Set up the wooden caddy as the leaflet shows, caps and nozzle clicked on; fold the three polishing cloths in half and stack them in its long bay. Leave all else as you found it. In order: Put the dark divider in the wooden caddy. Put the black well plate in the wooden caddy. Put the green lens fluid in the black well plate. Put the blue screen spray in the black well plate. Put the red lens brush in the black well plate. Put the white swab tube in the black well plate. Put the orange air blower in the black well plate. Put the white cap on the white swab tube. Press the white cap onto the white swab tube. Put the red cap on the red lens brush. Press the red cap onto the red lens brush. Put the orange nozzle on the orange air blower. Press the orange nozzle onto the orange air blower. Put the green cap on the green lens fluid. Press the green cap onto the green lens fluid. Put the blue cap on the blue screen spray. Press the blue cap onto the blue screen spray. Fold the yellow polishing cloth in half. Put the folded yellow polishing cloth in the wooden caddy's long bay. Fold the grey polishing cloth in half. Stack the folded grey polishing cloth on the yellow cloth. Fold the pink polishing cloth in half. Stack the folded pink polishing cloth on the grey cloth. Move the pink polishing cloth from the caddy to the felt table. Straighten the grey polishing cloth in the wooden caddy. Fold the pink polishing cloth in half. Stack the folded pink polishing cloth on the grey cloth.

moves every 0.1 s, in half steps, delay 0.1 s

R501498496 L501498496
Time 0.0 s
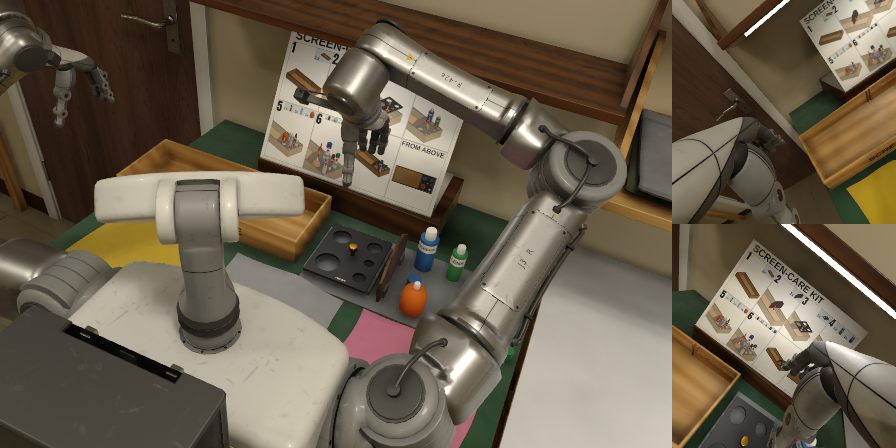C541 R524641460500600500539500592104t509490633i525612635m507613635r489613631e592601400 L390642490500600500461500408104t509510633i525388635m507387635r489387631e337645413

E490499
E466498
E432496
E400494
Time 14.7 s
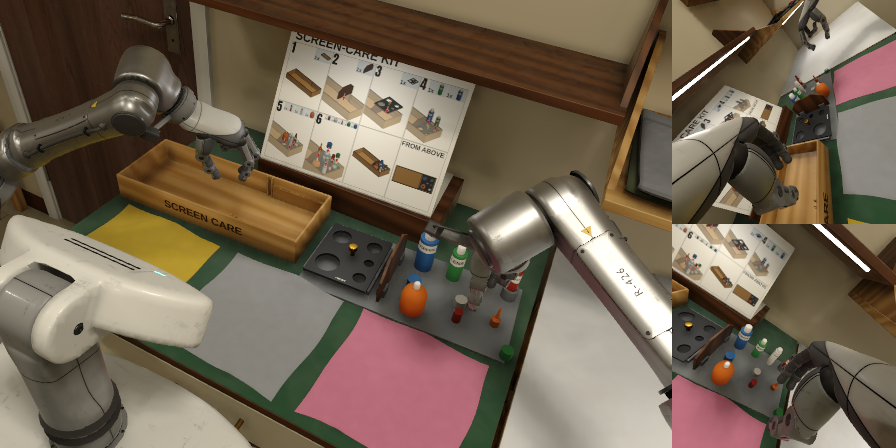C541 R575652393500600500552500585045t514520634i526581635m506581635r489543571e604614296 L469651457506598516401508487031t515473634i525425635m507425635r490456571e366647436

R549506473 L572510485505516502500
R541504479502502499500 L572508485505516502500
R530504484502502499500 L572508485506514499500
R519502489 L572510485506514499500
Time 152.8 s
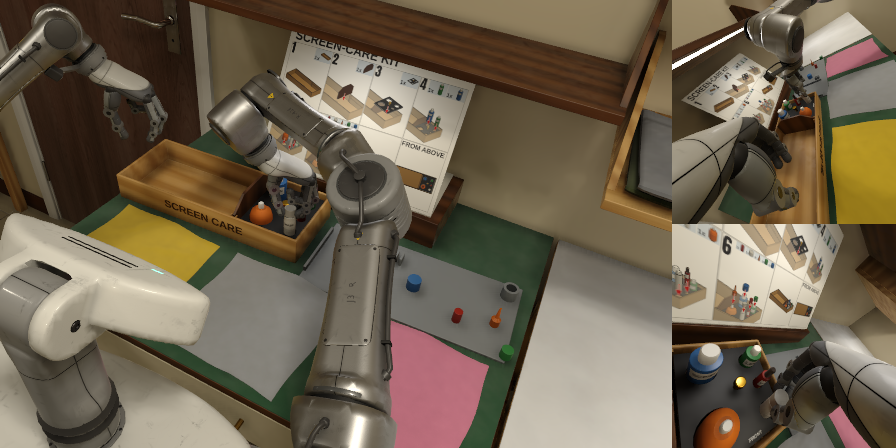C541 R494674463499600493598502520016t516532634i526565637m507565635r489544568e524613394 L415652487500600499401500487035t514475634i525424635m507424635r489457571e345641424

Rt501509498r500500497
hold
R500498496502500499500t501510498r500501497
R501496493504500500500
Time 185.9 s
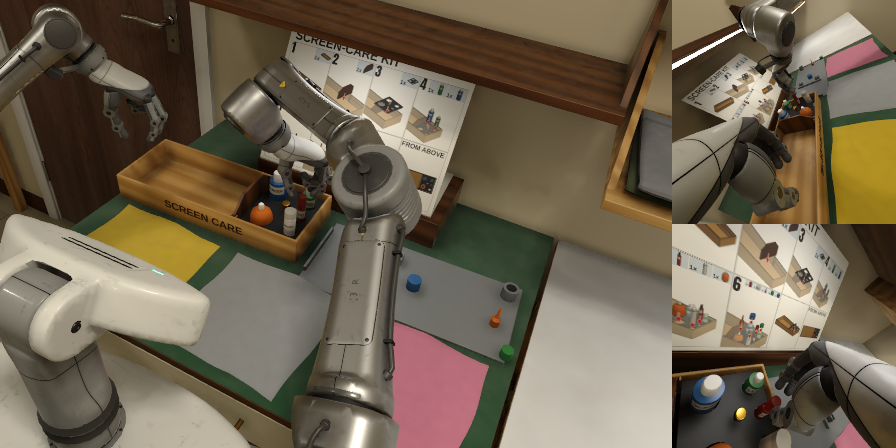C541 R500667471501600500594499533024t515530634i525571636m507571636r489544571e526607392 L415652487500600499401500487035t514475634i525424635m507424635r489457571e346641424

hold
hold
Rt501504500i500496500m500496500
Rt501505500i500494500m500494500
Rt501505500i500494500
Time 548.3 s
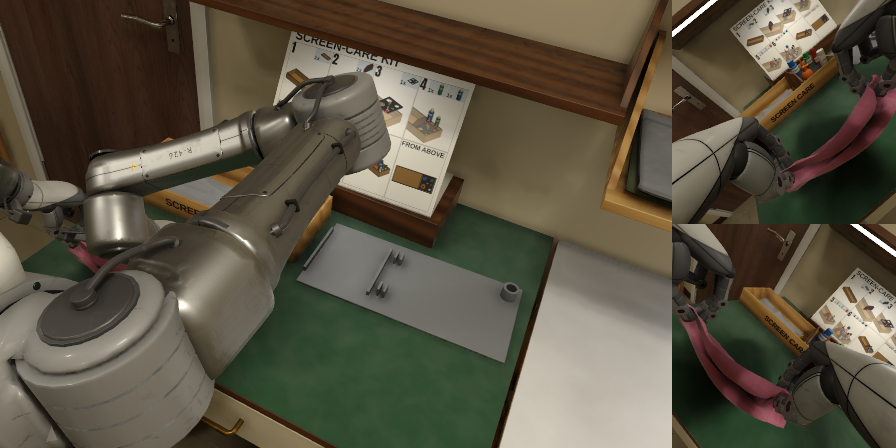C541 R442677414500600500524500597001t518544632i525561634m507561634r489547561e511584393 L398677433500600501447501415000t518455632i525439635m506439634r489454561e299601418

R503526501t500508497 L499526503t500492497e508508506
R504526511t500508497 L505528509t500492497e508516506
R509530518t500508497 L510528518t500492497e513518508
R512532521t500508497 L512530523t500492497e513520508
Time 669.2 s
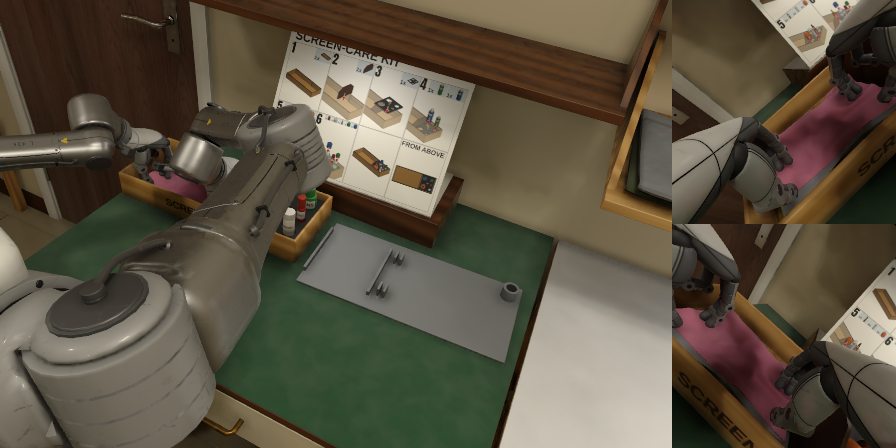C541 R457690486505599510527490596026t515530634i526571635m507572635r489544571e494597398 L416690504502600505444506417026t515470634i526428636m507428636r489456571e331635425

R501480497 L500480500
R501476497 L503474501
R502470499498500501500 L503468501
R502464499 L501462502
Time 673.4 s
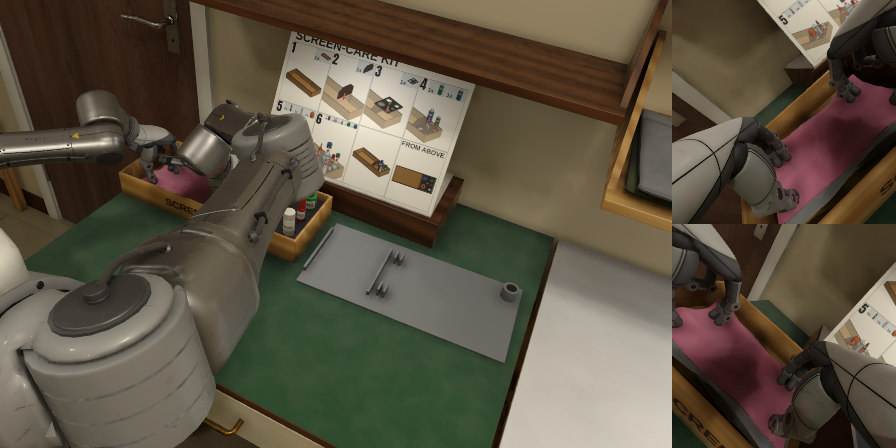C541 R458692490502600505527495596044t514520634i526580635m507580635r489544571e492601398 L419691509502600505444505417041t514478634i526421636m507420636r489456571e336635427

R503496503t500499500i500502500m500501500 L503498503t500501500i500499500m500499500
R503496503t499496500i500505500m500504500 L503496503t499504500i500496500m500496500
R503498503t500499500i500501500m500501500 L505496502t500501500i500499500m500499500
R503498503t499496500i500504500m500505500 L505496502t499504500i500496500m500496500
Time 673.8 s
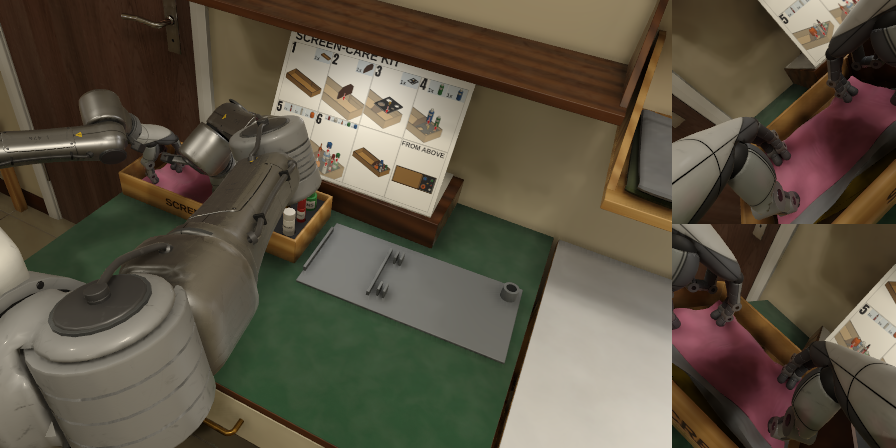C541 R459692492502600505527495596050t513518634i526584635m507583635r489544571e491602398 L420692510502600505444505417047t513481634i526418635m507418635r489456571e338634428

R503498501t499494500i500506500m500507500 Lt499506500i500493500m500494500
R502498499496500501500t499491500i500510500m500509500 L503498501498500501500t499509500i500490500m500491500
R502500499494500502500i500507500 L502498499494500502500t499507500
R501500497493500505500m500504500 L502500499492500503500
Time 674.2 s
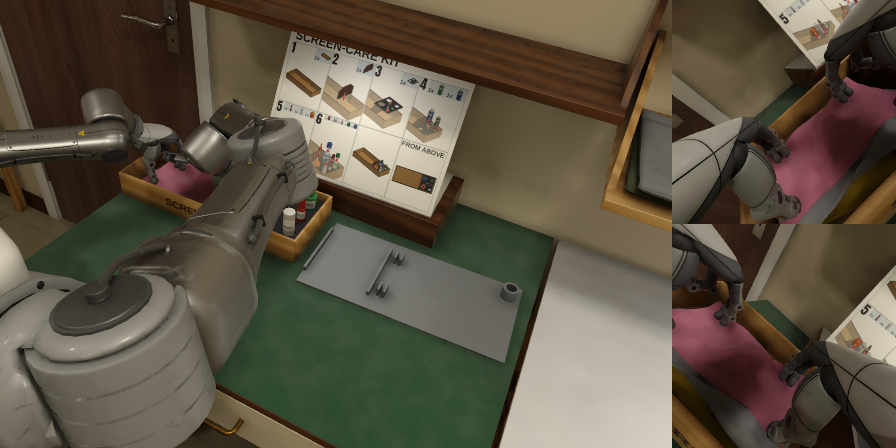C541 R459692493502600503527497596064t512511634i526592635m507591635r489544571e490603398 L420692511502600504444504417062t512488634i526410635m507410635r489456571e339634429

R501500497495500504500 L502500499493500505500
R501498497497500503500
hold
hold
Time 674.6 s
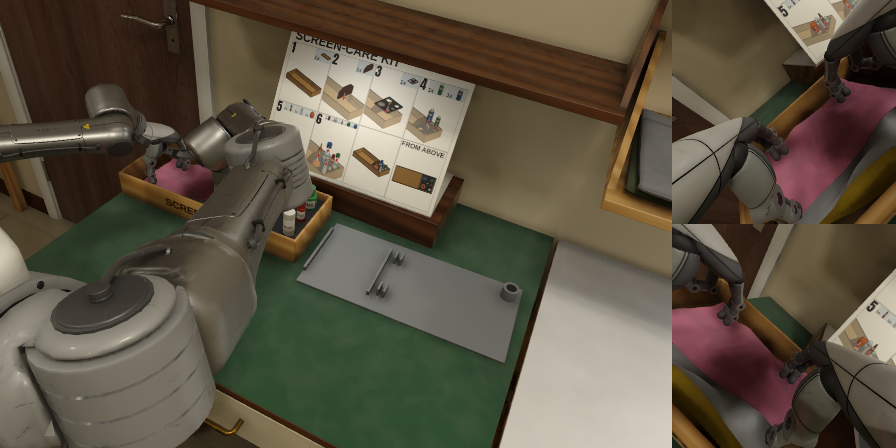C541 R459692493499600499527501596069t512509634i526593635m507593635r489544571e489605397 L420692511500600500444500417066t512490634i526408635m507408635r489456571e341633430

hold
R502496495 L501494497
R502492495502500499500m499501501 L501490497502500499500
R500486494503500497500 L501486496
R500480494t500502500i500498500m500498500 L498484494504500499500t500498500i500502500m500502500
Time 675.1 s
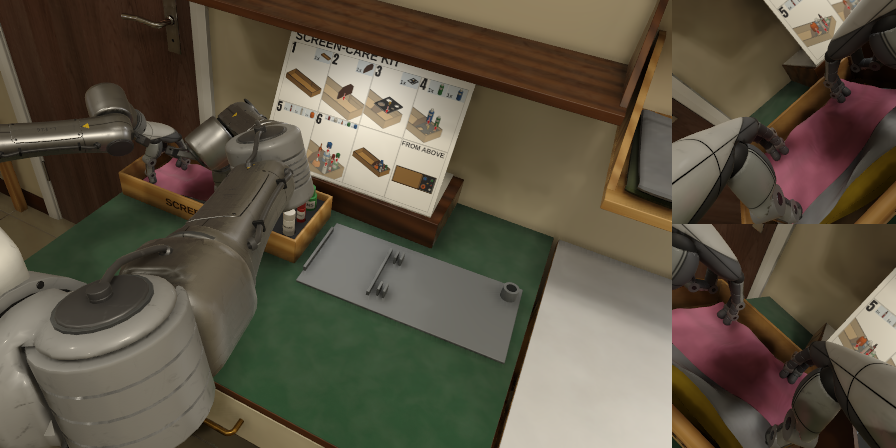C541 R459692493500600500527500596069t512509634i526593635m507594636r489544571e490603398 L420691511500600500444500417066t512490634i526407635m507408635r489456571e340632430

R501480496504500499500t500501500i500499500m500499500 L499482496i500501500m500501500
R504484499t501512499i499494500m500494499r500500499 L499482498504500499500t500492500i500504500m499504500r500500499
R504486501t501523497i499489499m500489498r500500497 L499484498t500499500i500501500m500501500r499500500
R504486501502500499500t500501500i500498500m500498500r500500501 L499486496502500499500t500498500i500504500m500504500r500500501
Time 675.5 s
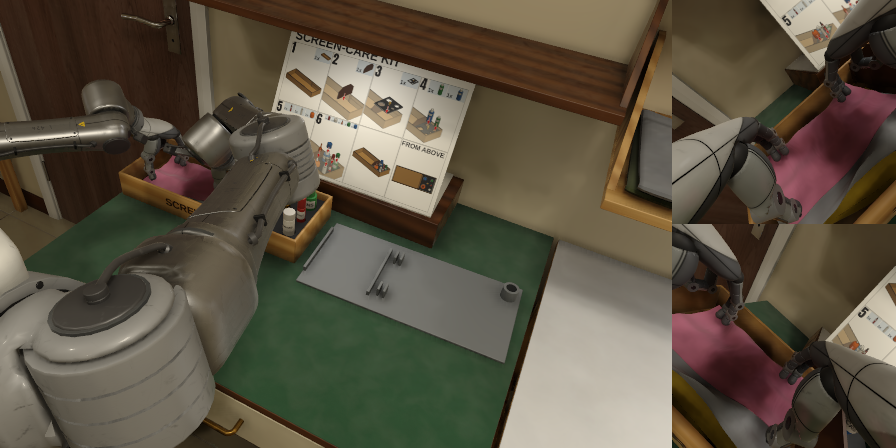C541 R460688493501600502527498596059t513515634i525589635m506590635r489544571e491601398 L420688511501600503444503417059t513486634i526410635m507410635r489456571e338632430

R504488499t499495500i501498500m500498500 L499488496502500499500t501496500i500506500m500505500r500500501
R504490499502500499500t499494501i501497500m500497501r500500502 L499492496502500499500i500510500m500507500
R504494499502500499500t501504500i500492500m500492500 L499496496502500499500t501492500i500511500m500508500
R504498499504500499500t501508500i500490500m500490500 L499498496502500499500t501491500i500505500
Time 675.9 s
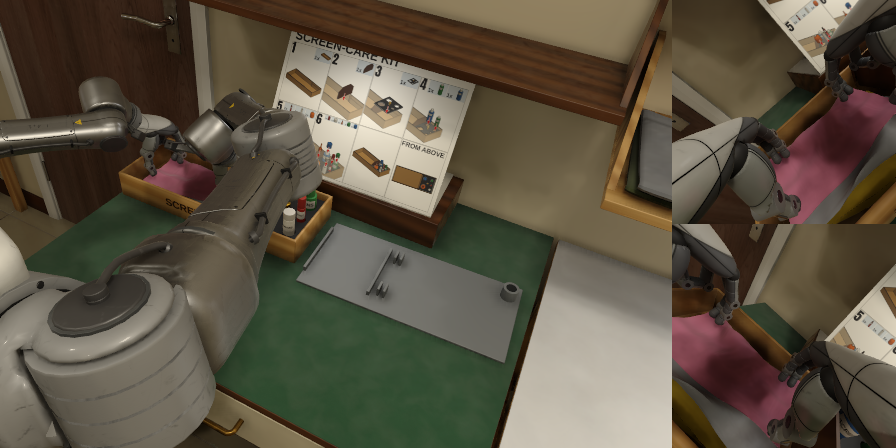C541 R460687494502600503527497596051t513517634i526584635m507584635r489544572e492600398 L419686511502600504444504417048t513482634i526418636m507417635r489456572e337632429

R504498499t502510500i500496500m500495500 L499498498502500499500t501491500i500505500m500505500e501496502
Rt500503500i500496500m500496500 Lt501496500i500504500m500505500
Rt500502500i500497500m500496500 Lt500498499i500502499m500502499
Ri499500500m500499500 Lt501490498i499506499m500506499r500500498
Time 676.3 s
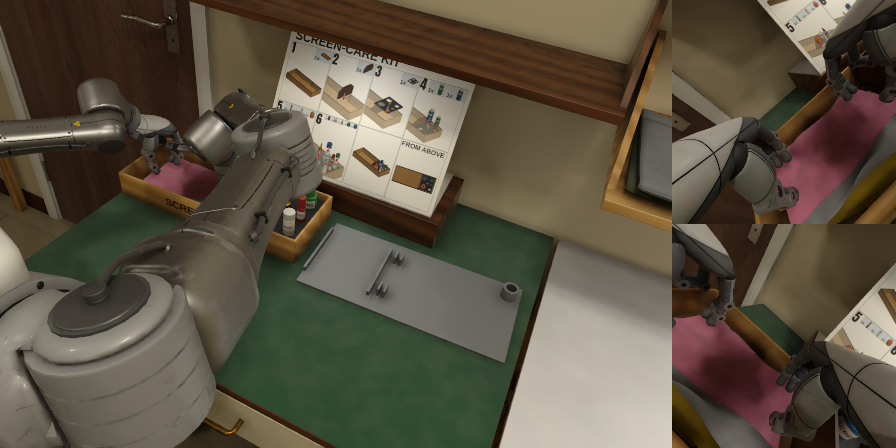C541 R461687494502600504527495596035t514525634i526576635m507577635r489544572e492600398 L419686511502600505444505417033t515473634i526425635m507424635r489456572e336631430

Rt500509498i499497499m500497499r500500498 Lt500499500i500501500m500501500r500500499
Rt500500501i500499500m500499500r500499500 Lt500496499i500502500m500502500
Rt500499500i501501500m500501500r500500501 Lt499504501i500498501m500500501r500500501
Rt500507499i500496500m500496499r500500499
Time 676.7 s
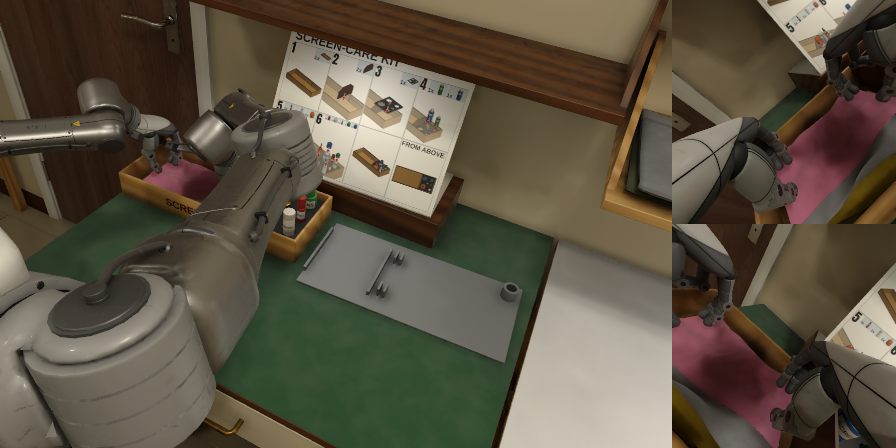C541 R461687494502600504527495596030t515528634i525574635m506574635r489543571e492600398 L419686511502600505444505417026t515469633i525428635m507426635r489456571e336631430

Rt500501500i500500501m500500501r500501500 L501498496
R501502496t500506499i500498500m500497500r500500499 L501504496
R501508496t499496501i500501500m500501501r500500501 L499510498
R501512496m500501500 L499514498
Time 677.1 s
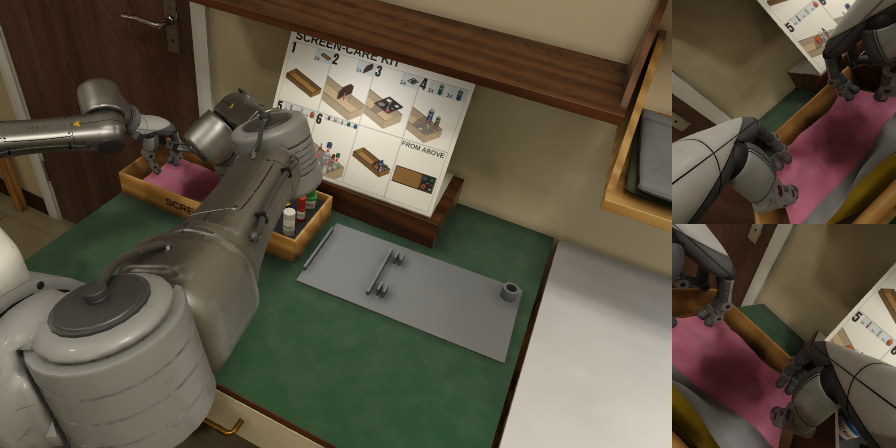C541 R461687494502600504527495596025t515531633i525573635m506572635r489544571e492600398 L419687511502600505444505417029t515472634i525426636m507427636r489456571e337632429

R503514497 L499514498
R501512496 L501512497
R501510496 L503510497
R501506496 L502506495
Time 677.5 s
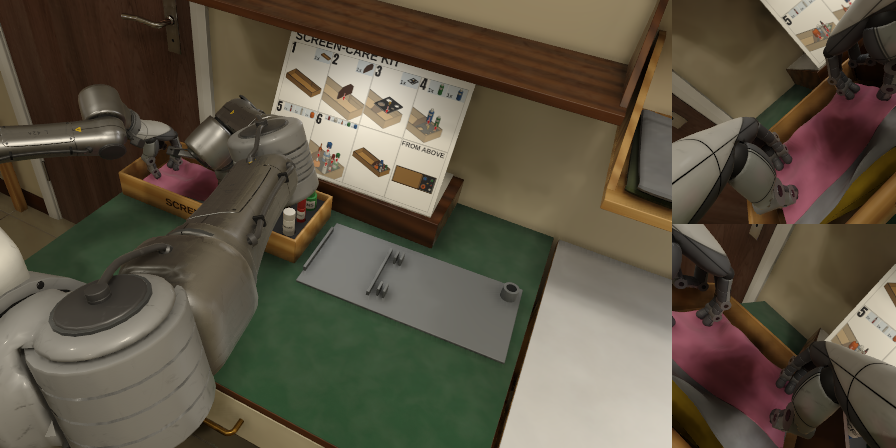C541 R461691494502600504527495596029t515528634i525573635m507574635r489544571e490603398 L419690511502600505444505417029t515472634i525426636m507427636r489456571e337633429

R501504496 L501502496
L499500498
hold
R500496494
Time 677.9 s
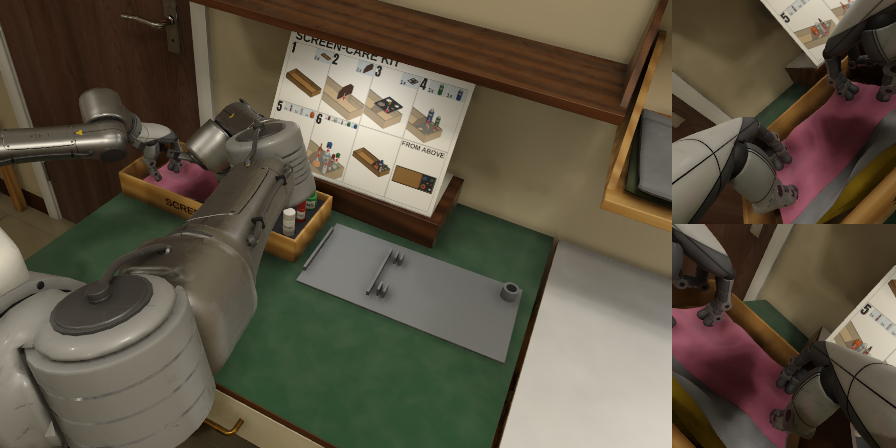C541 R461692494502600504527495596030t515528634i525573635m507574635r489544571e490603398 L419692511502600505444505417029t515472634i525426636m507427636r489456571e337634428

R499496492 L501496496
R499496490 L500496494
R498498488 L499496492
R497498486 L499498492
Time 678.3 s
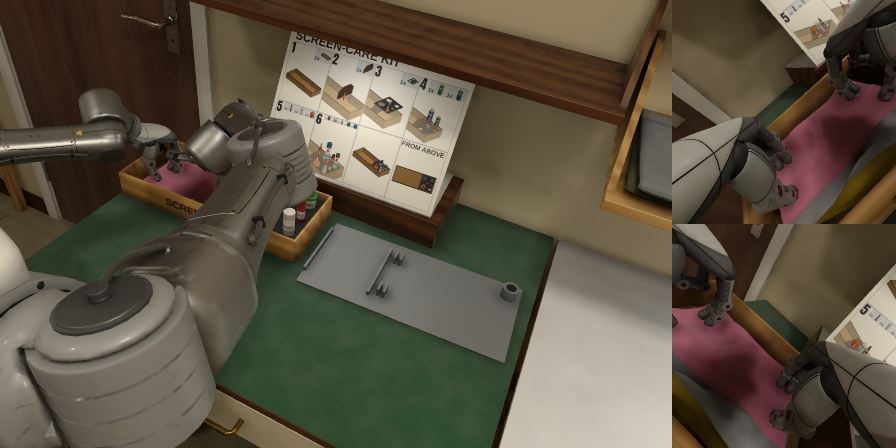C541 R460692493502600505527495596030t515528634i525573635m507574635r489544571e491603398 L419692510502600505444505417029t515472634i525426636m507427636r489456571e337634428

R495498487 L499498492
R498496488
R498496488 L498498494
R499496490 L498498494
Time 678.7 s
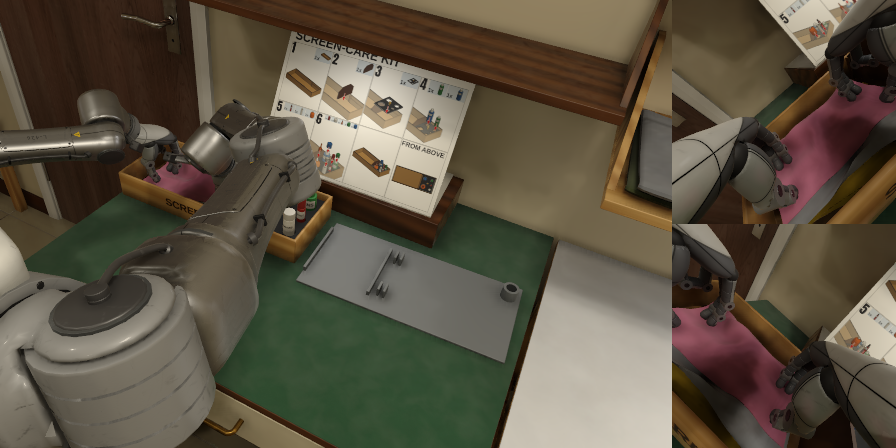C541 R460692492502600505527495596030t515528634i525573635m507574635r489544571e492602398 L419692510502600505444505417029t515472634i525426636m507427636r489456571e336634428

R499498492
L501496496
hold
hold
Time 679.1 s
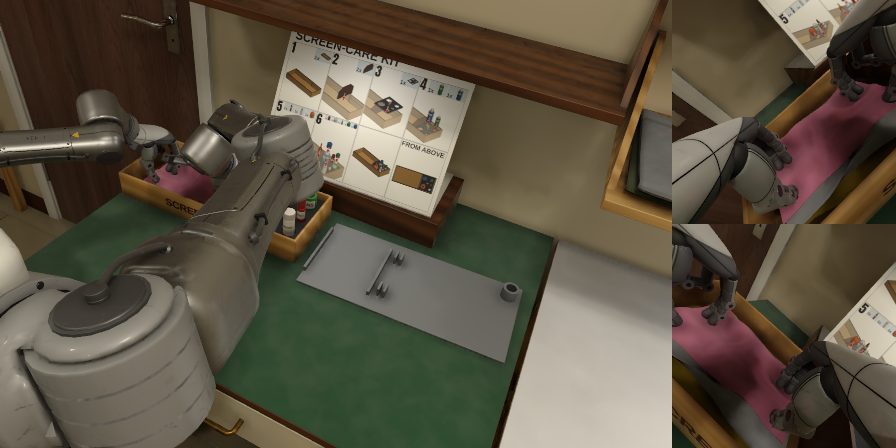C541 R459692491502600505527495596030t515528634i525573635m507574635r489544571e492601398 L418691509502600505444505417029t515472634i525426636m507427636r489456571e336634428

hold
R501496497
R502496499
R503498501
R503498501
R503496503
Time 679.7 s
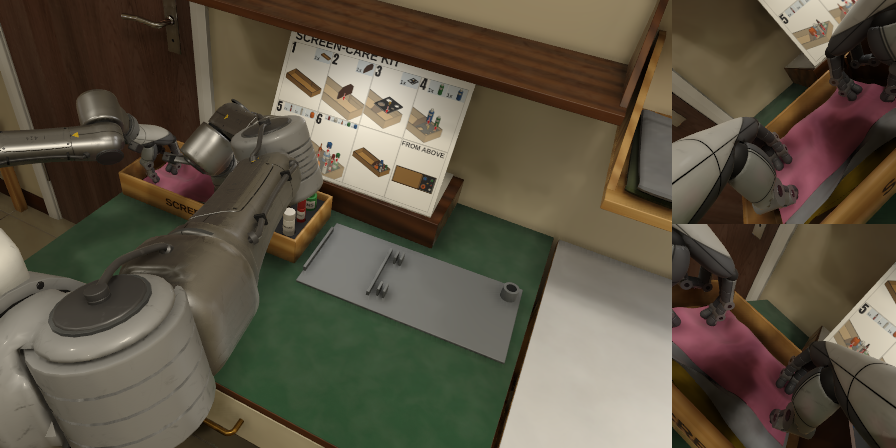C541 R460692492502600504527495596030t515528634i525573635m507574635r489544571e492602398 L418691509502600505444505417029t515472634i525426636m507427636r489456571e336634428

R505496502
R503498501
R502498499
R501494497 L501494497
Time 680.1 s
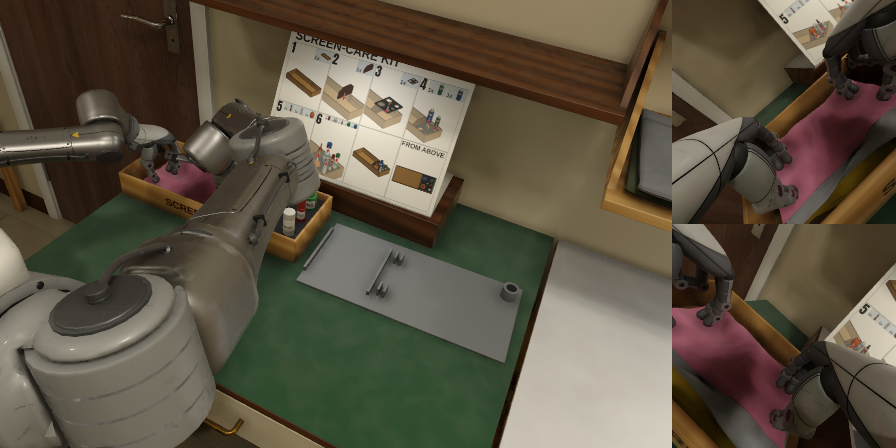C541 R460692493502600504527495596030t515528634i525573635m507574635r489544571e491602398 L418691509502600505444505417029t515472634i525426636m507427636r489456571e336634428

R501490496 L501490497
R501484496 L499484498
R501478496 L499478496
R501470496 L499470496
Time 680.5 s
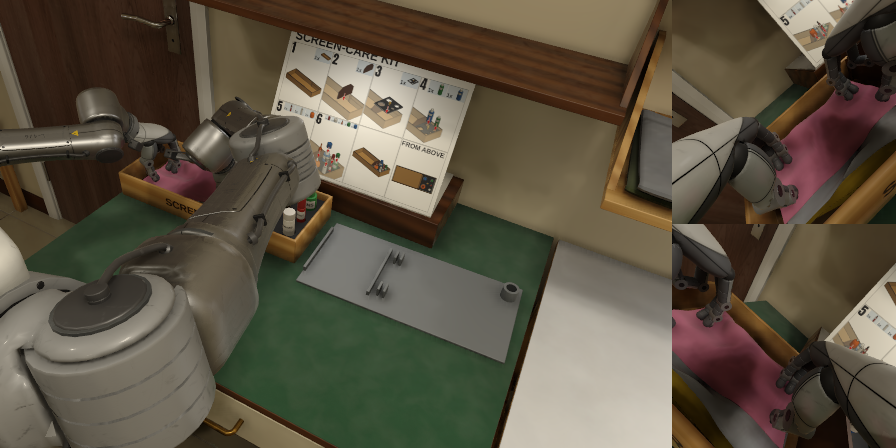C541 R460690493502600504527495596030t515528634i525573635m507574635r489544571e492600398 L418690509502600505444505417029t515472634i525426636m507427636r489456571e335633428

R501464496 L499464496
R500458494 L499460496
R499456492 L499456496
R500454494 L497454497
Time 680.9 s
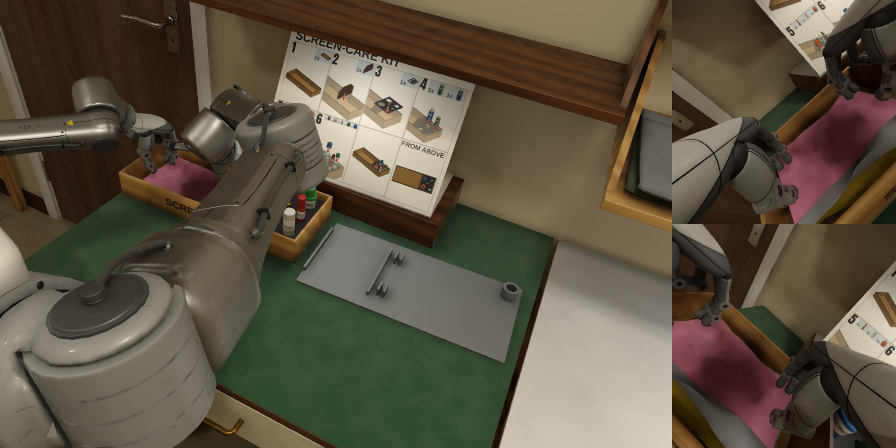C541 R460683492502600505527495596030t515528634i525573635m507574635r489544571e495594398 L418683509502600505444505417029t515472634i525426636m507427636r489456571e333630429

R500456494 L497454497
R501458496 L499458496
R501462496 L499462496
R501470496 L499470496
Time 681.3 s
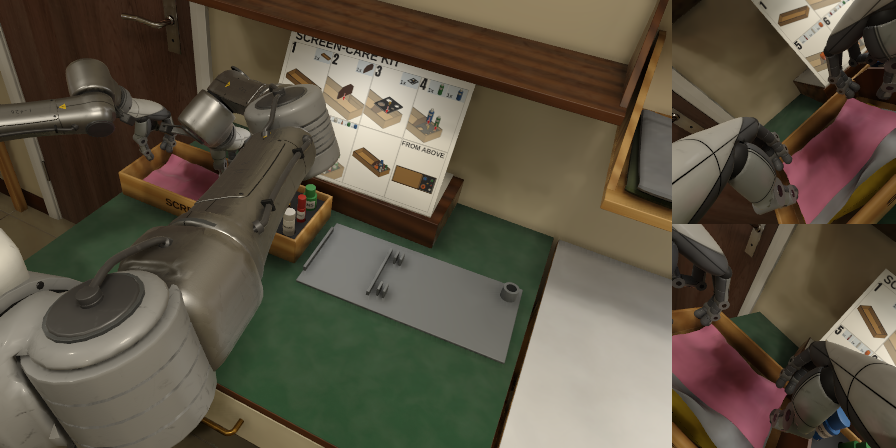C541 R460674492502600505527495596030t515528634i525573635m507574635r489544571e497589398 L417674509502600505444505417029t515472634i525426636m507427636r489456571e331626430

R501478496 L501478496
R501488496 L501488497
L501494497
hold
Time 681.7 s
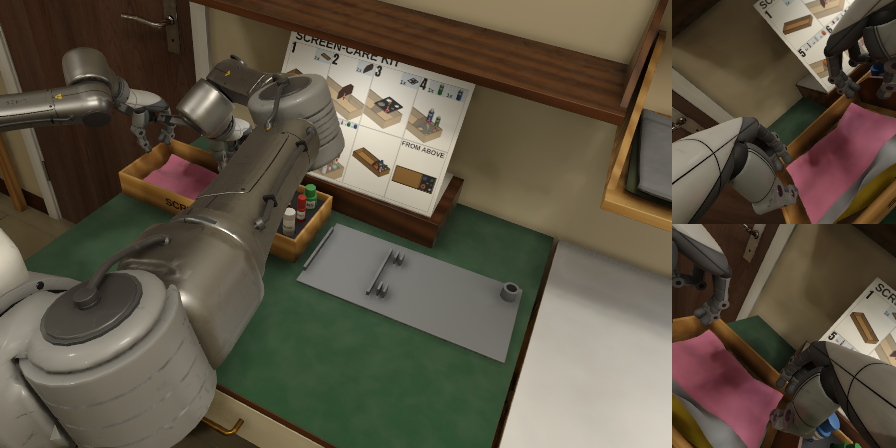C541 R460670492502600505527495596030t515528634i525573635m507574635r489544571e498587398 L417670508502600505444505417029t515472634i525426636m507427636r489456571e331624431

hold
R502486493 L497486497
R500474489t500498500i500502500m500502500 L494474494t500501500m500499500e493482505
R499462485t499496500i500505500m500504500 L489462493t499505500i500496500m500496500
R500454481t500498500i500502500m500501500 L487458492500502500500t500501500i501500500m500499500
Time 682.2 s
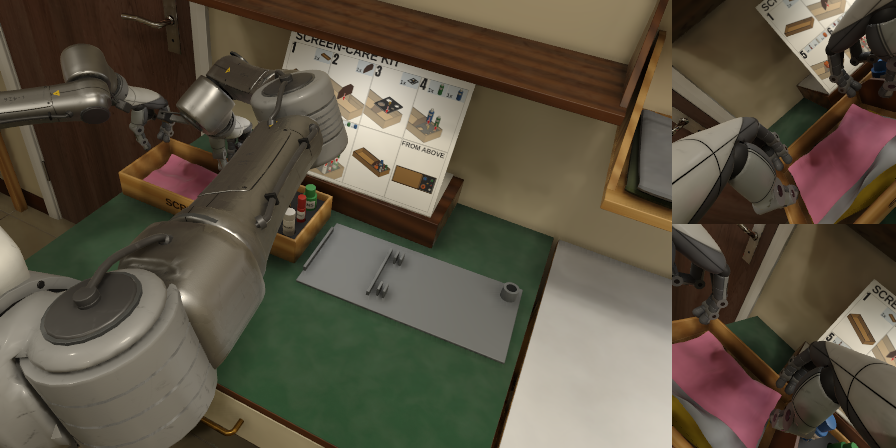C541 R460668491502600505527495596030t515528634i525574635m507574635r489544571e499585398 L416668508502600505444505417029t515472634i525426636m507426636r489456571e329623431

R503448478t499496500i500504500m500503500 L482452491t499503500i500497500m500497500
R505446473t500498500i500501500m500501500 L477448489500502500500t500501500i500500499m500499500
R513450464t499495500i500505500m500505500 L470452487500502500500t499504500i500496500m500496500
R518456455t500499500i500501500m500502500e541472483 L466460487500502500500t500501500i500499500m500500499
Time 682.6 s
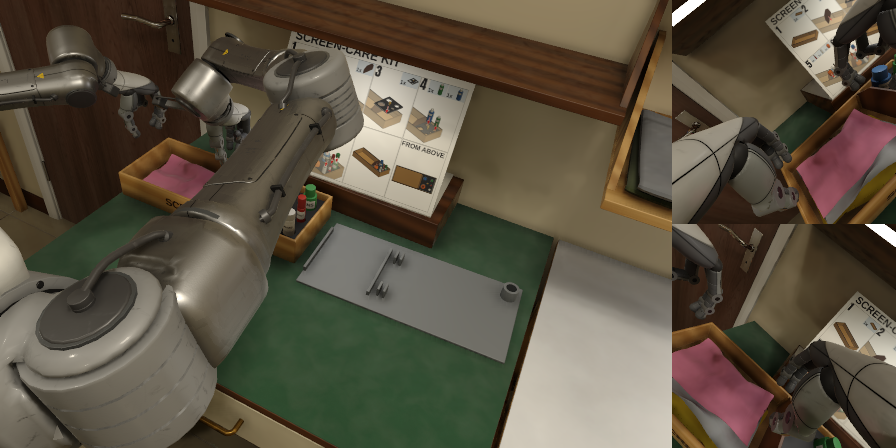C541 R460657486502600505527495596039t514523634i525578635m507578635r489544571e506574395 L411658507502600505443505418036t514475634i525424635m507423636r489456571e323616431

R527464446498500501500t499496500i500504500m500504500 L457470486500502500500t500503500i500496500m500497500
R537472436496502501500t500499500i500501500m500501500 L450478484500504500500t500501500i500499500m500499500
R542476428t499495500i500504500m500504500 L443484482t499504500i500496500m500495500
R545476424496502501500t500499500i500501500m500501500 L438482482500504500500t500501500i500499500m500499500
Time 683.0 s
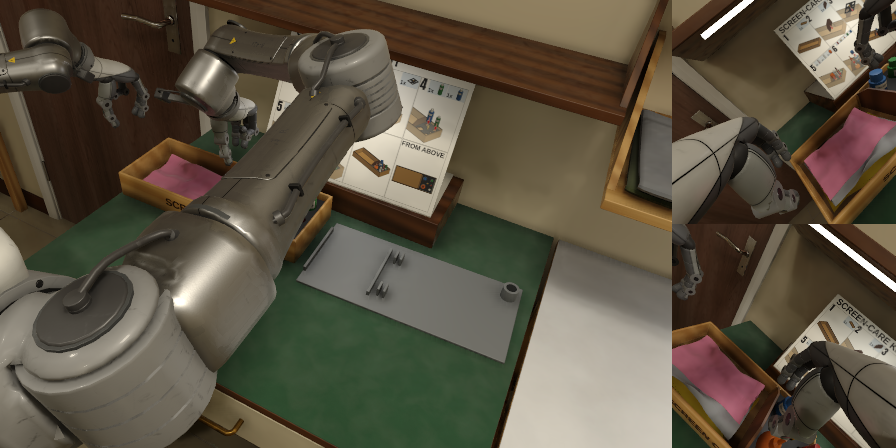C541 R466650475502600504528495596045t514520634i525582635m507582635r489544571e518567389 L402652504503600505441506419041t514478634i526420635m507421635r489456571e313611427

R548476421t499496500i500504500m500504500 L438484480t499504500i500496500m500496500
R548478421496502501500t500499500i500501500m500501500 L438482482498502501500t500501500i500499500m500499500
R547478422t499496500i500504500m500504500 L438484482498504501500t499504500i500496500m500496500
R547478422496502499500t500499500i500501500m500501500 L438484482t500501500i500499500m500499500
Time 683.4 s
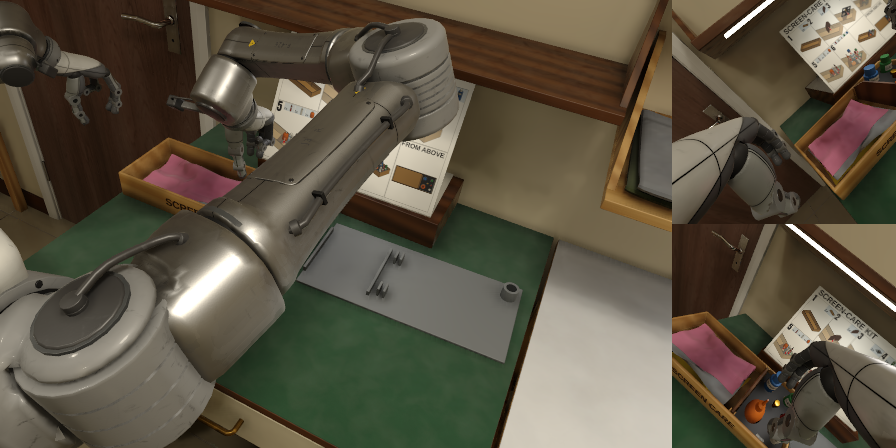C541 R476645459501600504529496596052t513517634i525585635m507585635r489544571e531560379 L388649501503600505440506420047t513481634i526417636m507417635r489456571e302605420

R548478421496502499500t499496500i500504500m500504500 L436484482500504500500t499504500i500496500m500496500
R548478421496504501500t500499500i500501500m500501500 L436484482t500501500i500499500m500499500
R548478421t499496500i500504500m500504500 L438484480500502500500t499504500i500496500m500496500
R547478424496502501500t499493500i500506500m500507500 L440484481500502500500t499506500i500494500m500494500
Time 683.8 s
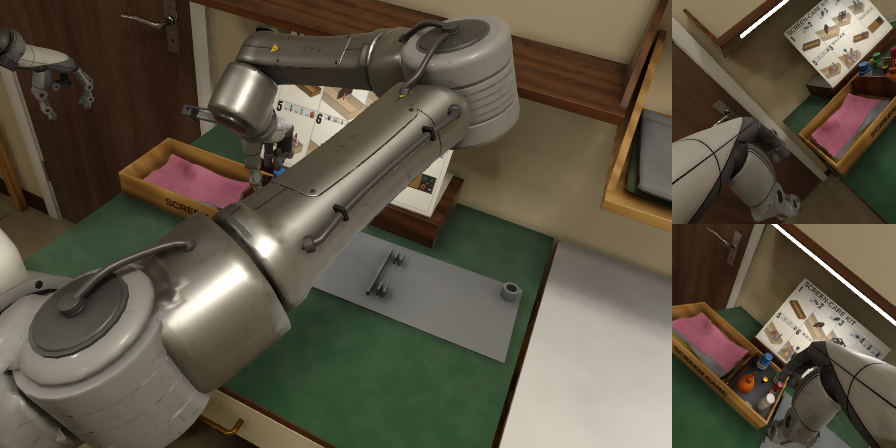C541 R485641443501600502531498595058t513514634i526588635m507588635r489544571e542555366 L375646497503600505438506422053t513484634i526414636m507414635r489456571e292597412

R543478430t498490500i500510500m500510500 L445484483500504500500t499509500i500491500m500491500
R537482438496502501500t498489500i500511500m500511500 L452486485t498511500i500490500m500490500
R528488454t498489499i500511500m500511500 L462490488t498511500i500489500m500489500
R520492467t498489499i500511500m500511500 L476492492t498511499i500489500m500489500
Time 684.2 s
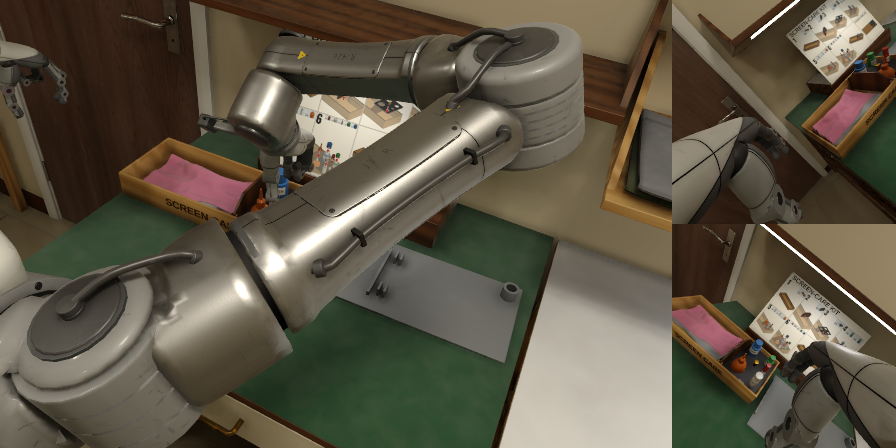C541 R493637430500600501532499595081t511503634i526600635m507600635r489544571e550552354 L364644494503600505436506423075t511495634i526403636m507403636r489456571e286589406

R510494481497500499500t498490499i500508500m500511500 L488496496t498511499i500489500m500489500
Rt499492500i500507500 Lt498510499i500490499m500490500
hold
hold
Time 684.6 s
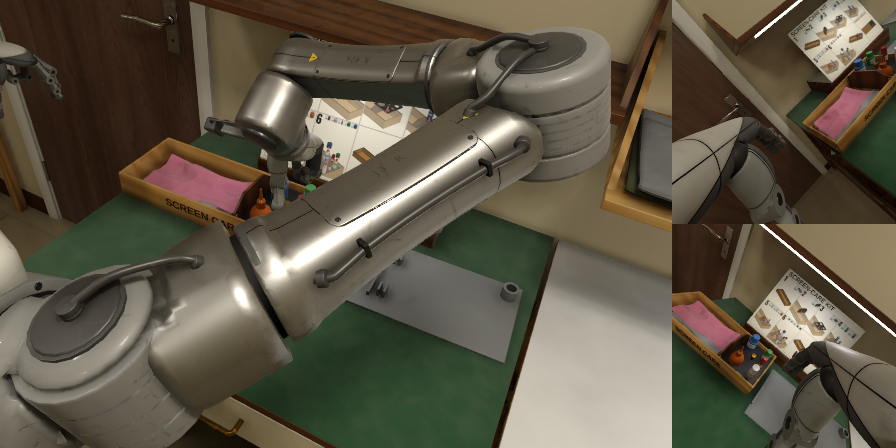C541 R495636427500600500532500595104t509491633i526611635m507612636r489544571e551551353 L361643494503600505436506423103t509509633i526389635m507390636r489456571e286588405

Rt500499500
L502496495500502500500
hold
hold
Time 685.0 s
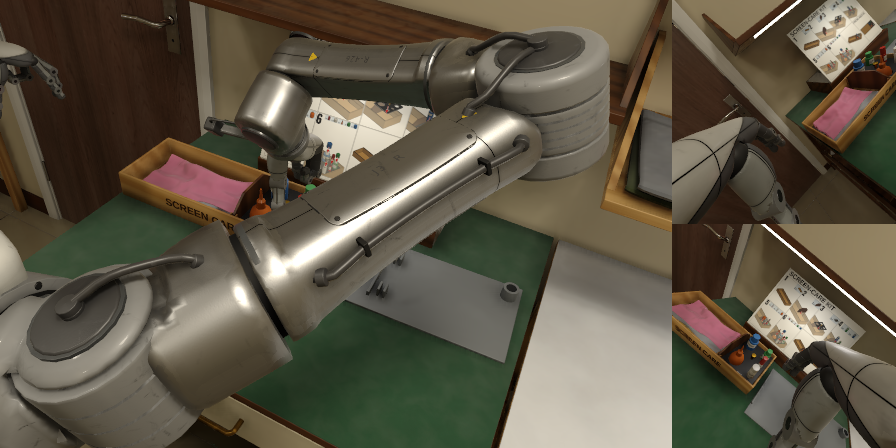C541 R495636427500600500532500595104t509490633i526612635m507612635r489544571e551551353 L361643494503600505436506424104t509510633i526388635m507388636r489456571e286588405

hold
hold
hold
hold
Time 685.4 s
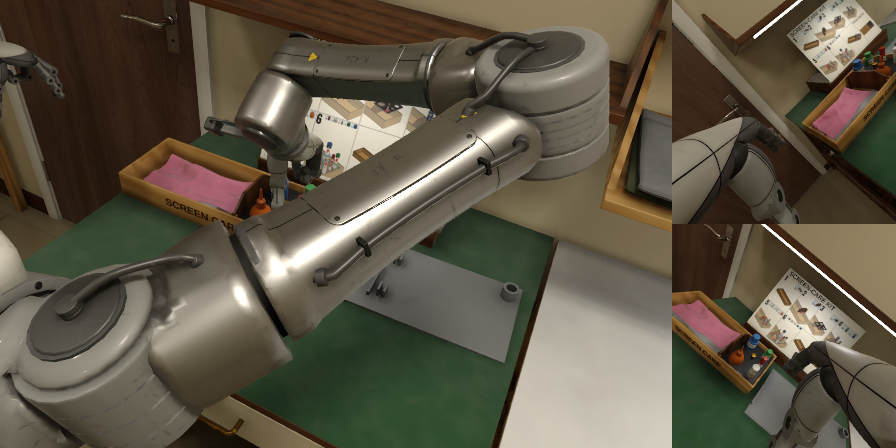C541 R495636427500600500532500595104t509490633i526612635m507612635r489544571e551551353 L361643494503600505436506424104t509510633i526388635m507388636r489456571e286588405

hold
hold
hold
hold
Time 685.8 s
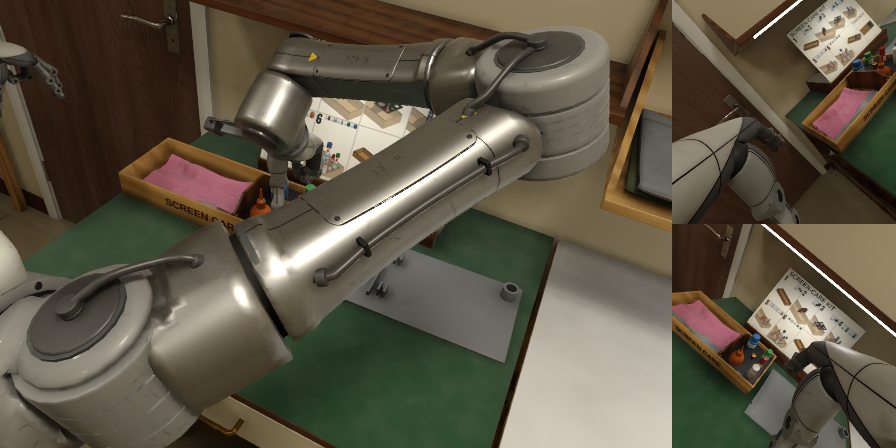C541 R495636427500600500532500595104t509490633i526612635m507612635r489544571e551551353 L361643494503600505436506424104t509510633i526388635m507388636r489456571e286588405

done
